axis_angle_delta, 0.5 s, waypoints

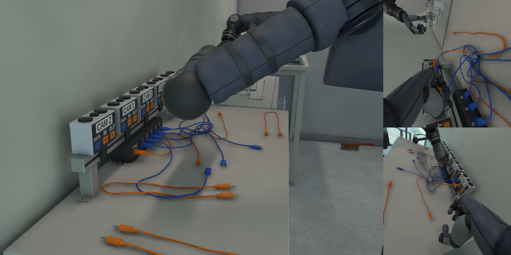R 589 -285 144, -16 6 -98, 26 97 2, 16, tips 17 25 106, 18 69 107, 7 44 74, -10 40 66, -22 39 60. L 557 72 108, 61 24 -76, -38 93 0, 0, tips 18 -38 106, 19 -54 108, 7 -45 62, -10 -43 56, -22 -42 51. Base. Camera -99 980 397, 52 -79 -31, -83 -55 1

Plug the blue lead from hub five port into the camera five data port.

right position: 0.0 -0.1 0.0; gripper: 1.6; thumb: 0.0 -0.1 0.1; index: 0.0 0.0 0.0; middle: 0.0 0.0 -0.1; ring: 0.0 0.0 0.0; little: 0.0 0.0 -0.1
left position: 1.7 0.7 0.0; rotation: -0.38 0.71 -0.60 2.7; gripper: 0.1; thumb: 0.0 -0.3 -0.2; index: 0.1 0.4 -0.2; middle: 0.0 0.0 0.0; ring: 0.0 0.0 0.0; little: 0.1 0.0 0.0
